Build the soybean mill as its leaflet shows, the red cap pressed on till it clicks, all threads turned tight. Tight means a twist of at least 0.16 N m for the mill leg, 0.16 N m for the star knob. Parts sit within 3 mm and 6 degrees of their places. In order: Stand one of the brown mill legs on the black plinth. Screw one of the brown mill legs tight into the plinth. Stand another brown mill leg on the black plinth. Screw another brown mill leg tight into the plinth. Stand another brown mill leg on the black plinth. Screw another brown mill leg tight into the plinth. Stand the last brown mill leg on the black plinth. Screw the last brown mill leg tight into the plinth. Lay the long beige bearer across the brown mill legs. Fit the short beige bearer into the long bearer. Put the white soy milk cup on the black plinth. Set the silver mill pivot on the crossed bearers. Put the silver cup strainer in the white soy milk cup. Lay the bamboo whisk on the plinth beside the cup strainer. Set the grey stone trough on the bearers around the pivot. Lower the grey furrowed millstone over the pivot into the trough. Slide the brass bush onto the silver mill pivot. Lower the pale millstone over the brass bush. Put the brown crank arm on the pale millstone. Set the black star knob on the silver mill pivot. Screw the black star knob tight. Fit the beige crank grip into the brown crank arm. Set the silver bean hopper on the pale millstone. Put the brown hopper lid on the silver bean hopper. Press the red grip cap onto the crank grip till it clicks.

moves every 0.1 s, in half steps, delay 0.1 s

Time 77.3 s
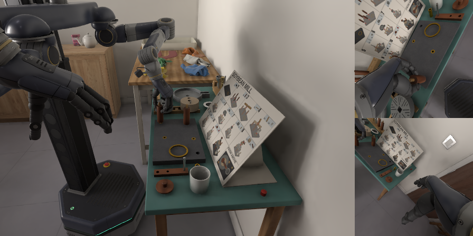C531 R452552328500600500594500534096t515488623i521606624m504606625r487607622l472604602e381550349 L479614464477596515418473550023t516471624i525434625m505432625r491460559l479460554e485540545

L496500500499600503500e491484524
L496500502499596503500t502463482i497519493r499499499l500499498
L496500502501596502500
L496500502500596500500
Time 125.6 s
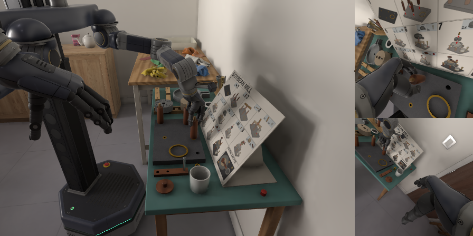C531 R452552328500600500594500534096t515488623i521606624m504606625r487607622l472604602e381550349 L517614431484596478444472422033t515477625i524429626m506429625r490460566l479461560e480555494

L499498503500512500500i500505500m500504500e502494504
L497498499500530500500t500497499
L498498496498554501500t501479494i498509497m499507496r500500499l500500498
L499500498498580501500t503466486i497518494m499516493r500500497e517496538
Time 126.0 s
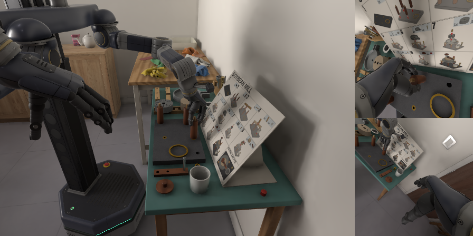C531 R452552328500600500594500534096t515488623i521606624m504606625r487607622l472604602e381550349 L517614431481596480435473429027t515474625i524432626m506432626r490460566l479461560e481554496

L499498498497598499500t504460481i497523492m499521490l500500497
L497498499498604501500i497522492r500500497
L497498499500604500500t504461481i497522492m500522490r500500497l501499498e512500547
L497498499500606500500l501499498
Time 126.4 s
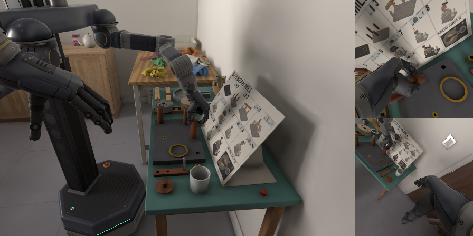C531 R452552328500600500594500534096t515488623i521606624m504606625r487607622l472604602e381550349 L517614431473596499404473496023t516471624i524433626m505432626r490460562l479461557e485554507

L497498499499606503500r500500497l501499498
L496498500499604503500e502514525
L496498500499604503500r500499497l500500498
L496498500499606503500
